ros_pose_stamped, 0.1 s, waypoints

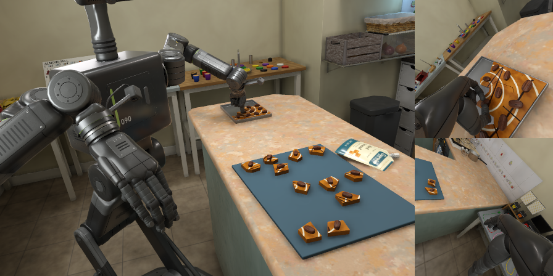R 399 -267 1133, 0 0 -100, 100 0 0, 96, tips 15 -12 123, 21 106 124, 4 106 125, -13 107 122, -28 104 102. L 23 639 927, 0 0 -100, 54 -84 0, 3, tips 18 -33 107, 19 -57 109, 7 -45 63, -10 -43 56, -22 -42 51. Base. Camera 781 -538 1458, -58 69 -42, 79 60 -10
right_pose: {position: {x: 0.3993, y: -0.2670, z: 1.1330}, orientation: {x: -0.707, y: -0.707, z: 0.000, w: 0.000}}
right_gripper: {position: 0.0960}
right_thumb: {thumb_x: 0.0149, thumb_y: -0.0120, thumb_z: 0.1231}
right_index: {index_x: 0.0211, index_y: 0.1056, index_z: 0.1242}
right_middle: {middle_x: 0.0039, middle_y: 0.1063, middle_z: 0.1253}
right_ring: {ring_x: -0.0125, ring_y: 0.1067, ring_z: 0.1216}
right_little: {little_x: -0.0282, little_y: 0.1043, little_z: 0.1022}
left_pose: {position: {x: 0.0225, y: 0.6388, z: 0.9272}, orientation: {x: 0.960, y: 0.282, z: 0.001, w: 0.000}}
left_gripper: {position: 0.0030}
left_thumb: {thumb_x: 0.0179, thumb_y: -0.0330, thumb_z: 0.1069}
left_index: {index_x: 0.0192, index_y: -0.0572, index_z: 0.1088}
left_middle: {middle_x: 0.0067, middle_y: -0.0449, middle_z: 0.0626}
left_ring: {ring_x: -0.0105, ring_y: -0.0433, ring_z: 0.0556}
left_little: {little_x: -0.0221, little_y: -0.0416, little_z: 0.0507}
base: {forward: 0.0000, left: 0.0000, turn_left: 0.000}

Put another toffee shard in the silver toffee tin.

right_pose: {position: {x: 0.3992, y: -0.2668, z: 1.1330}, orientation: {x: -0.707, y: -0.707, z: 0.000, w: 0.001}}
left_pose: {position: {x: 0.0223, y: 0.6388, z: 0.9264}, orientation: {x: 0.960, y: 0.281, z: 0.001, w: 0.001}}
left_gripper: {position: 0.0000}
left_thumb: {thumb_x: 0.0198, thumb_y: -0.0411, thumb_z: 0.1029}
left_index: {index_x: 0.0203, index_y: -0.0482, index_z: 0.1029}
left_ring: {ring_x: -0.0107, ring_y: -0.0437, ring_z: 0.0554}
left_little: {little_x: -0.0213, little_y: -0.0406, little_z: 0.0514}
base: {forward: 0.0007, left: -0.0001, turn_left: -0.001}
